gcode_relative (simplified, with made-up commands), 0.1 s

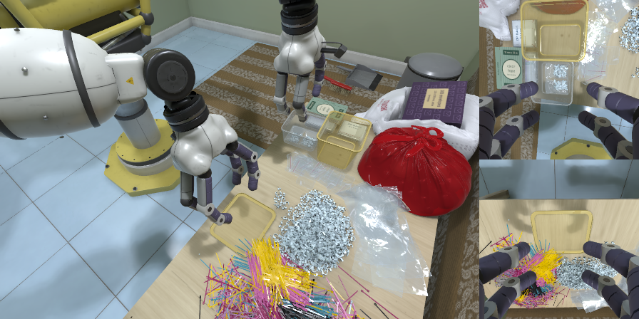R 829 -155 548, 32 1 -95, -6 100 -1, 94, tips 29 -64 234, 29 56 234, -29 56 234, -29 -57 234. L 811 229 611, 7 17 -98, 14 -98 -16, 86, tips 29 62 235, 29 -50 235, -29 -50 235, -29 50 235. Camera 1078 -365 1080, -45 46 -77, 78 63 -7

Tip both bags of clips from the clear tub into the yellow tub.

T1 G91 G1 X-0.4 Y2.3 Z-16.8 A0.0 B0.0 C0.0 S97.5
T1 M100 (thumb) 0.0 -2.4 0.8
T1 M100 (index) 0.0 7.0 0.4
T1 M100 (middle) 0.0 7.0 0.4
T1 M100 (ring) 0.0 -6.4 0.4
T2 G91 G1 X0.8 Y-8.4 Z-17.8 A0.2 B0.1 C-0.3 S64.2
T2 M100 (thumb) 0.0 -4.2 0.0
T2 M100 (index) 0.0 4.6 0.0
T2 M100 (middle) 0.0 4.6 0.0
T2 M100 (ring) 0.0 -4.7 0.0
